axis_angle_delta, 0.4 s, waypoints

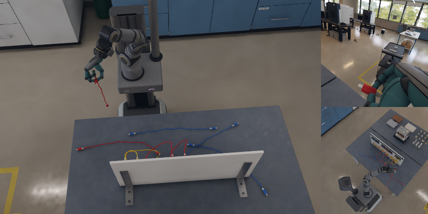R 487 -115 541, 54 12 -83, 21 -98 0, 3, tips 14 27 90, 15 47 91, 5 37 53. Base. Camera 1306 157 1574, -54 0 -84, 6 100 -3

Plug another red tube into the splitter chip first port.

position: 0.0 -0.2 0.0; gripper: 0.0; thumb: 0.2 1.4 -0.7; index: 0.2 -1.3 -0.9; middle: 0.0 0.0 0.0
base: 0.1 1.7 0.0
